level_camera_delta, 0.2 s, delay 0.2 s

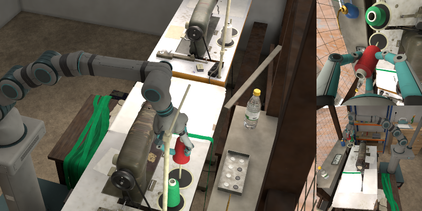R 93 1100 1032, 32 95 -3, -59 23 77, 47, tips 0 -33 178, 25 15 178, -32 19 178. Camera 1454, 1 66 75, 100 -1 0

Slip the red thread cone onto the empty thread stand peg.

R497530498502504499486t500510496i489494495m514490494
